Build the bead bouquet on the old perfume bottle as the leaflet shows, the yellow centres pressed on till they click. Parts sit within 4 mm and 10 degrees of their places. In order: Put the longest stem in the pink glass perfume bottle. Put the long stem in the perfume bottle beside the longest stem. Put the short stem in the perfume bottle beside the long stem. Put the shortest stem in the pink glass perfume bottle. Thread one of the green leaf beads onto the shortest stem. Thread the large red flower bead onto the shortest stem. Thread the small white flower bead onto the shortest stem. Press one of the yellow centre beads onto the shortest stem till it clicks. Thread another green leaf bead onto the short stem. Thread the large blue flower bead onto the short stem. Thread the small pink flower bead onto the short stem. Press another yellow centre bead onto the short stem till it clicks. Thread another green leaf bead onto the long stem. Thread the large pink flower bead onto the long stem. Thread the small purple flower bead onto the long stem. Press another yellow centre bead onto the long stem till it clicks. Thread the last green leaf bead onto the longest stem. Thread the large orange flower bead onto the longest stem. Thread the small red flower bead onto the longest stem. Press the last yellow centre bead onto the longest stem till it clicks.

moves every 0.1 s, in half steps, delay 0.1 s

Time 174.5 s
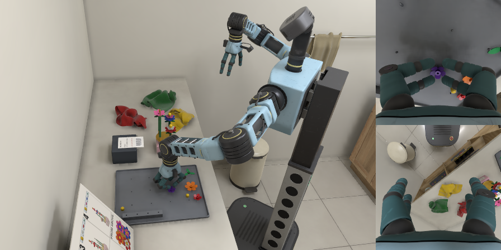C536 R563666602500600500447500415112t519434631i519566631m481566631r481434631e604645657 L497751486500600500585500553010t519513609i519487609m481486609r481514609e549657445

L502516501
hold
hold
Lt500495500i500505500m500503502r500497502
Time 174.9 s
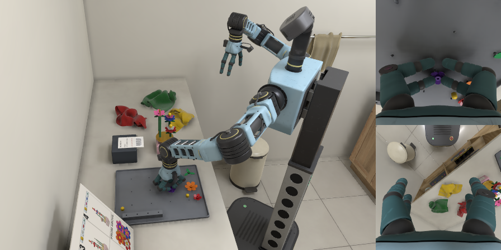C536 R564666602500600500447500415112t519434631i519566631m481566631r481434631e604645657 L497753486500600500584500554010t519513609i519487609m481488608r481512607e548658446

Lr500497502
Lt500495500i500505500m500504501r500497501
Lt500495500i500505500m500498501r500502501
Lt500496500i500505500
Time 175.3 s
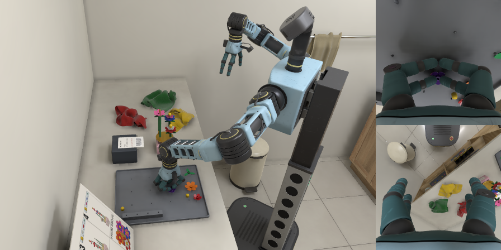C536 R564666602500600500447500415112t519434631i519566631m481566631r481434631e604645657 L497753486500600500584500554000t519507609i519492609m481490608r481510608e548658446

Lt500500499i500501498m500502499r500498499
Lt500500498i500502497m500504499r500496499
Lm500504499r500496499
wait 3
L503490499
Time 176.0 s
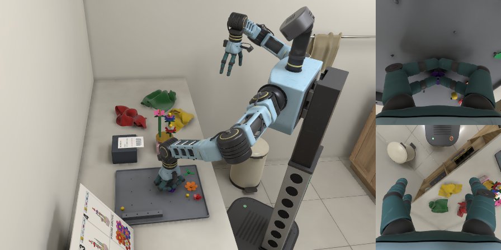C536 R564666602500600500447500415112t519434631i519566631m481566631r481434631e604645657 L497753486500600500584500554000t519507608i519493608m481490608r481509607e548658446

L503476502
L504452512
L505430528t500498499i500503498m500504498r500496498
L505414549500498500500i500504497m500505497
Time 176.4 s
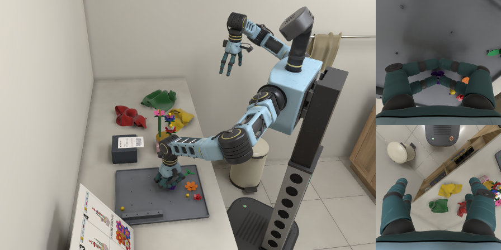C536 R563666601500600500447500415112t519434631i519566631m481566631r481434631e604645657 L497746488500600500584500554000t519507608i519494608m481491608r481509608e550656445

L507408568500494500500t500497498r500495496
L505406581500492500500i500505497m500506496r500494496
L506408587500492500500
L506408589500492500500
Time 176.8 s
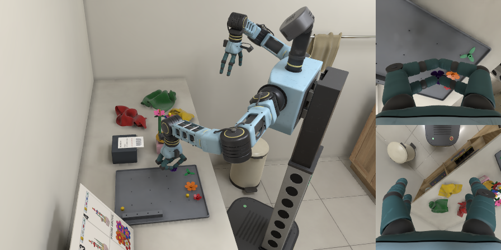C536 R563666602500600500447500415112t519434631i519566631m481566631r481434631e604645657 L498729501499600500582500557000t519506608i519494607m481491608r481509608e548656446

L508408591500492500500
L508408591500490500500i500504497
L508408591500490500500
L505410591501490498500e433510558
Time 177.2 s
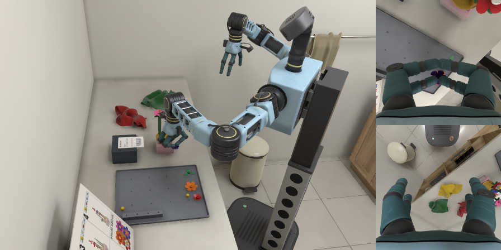C536 R563666602500600500447500415112t519434631i519566631m481566631r481434631e604645657 L498713517499600500579501562000t519506608i519494607m481491609r481508608e539659452

L503412594501492498500e431506572
L498416598498492499500e428502584
L492422599500492500500e430500595
L481434601500492500500e435494601
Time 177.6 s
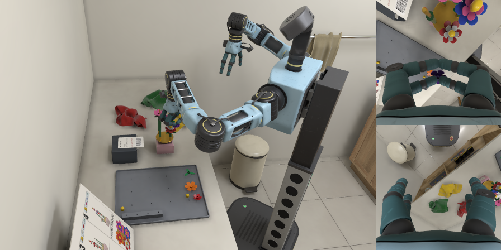C536 R563666602500600500447500415112t519434631i519566631m481566631r481434631e604645657 L498698534500600500575500566000t519506608i519494607m481491609r481508608e527660466

L470448601500492500500
L453472594500492500500
L441494583502492501500
L434516564501494503500
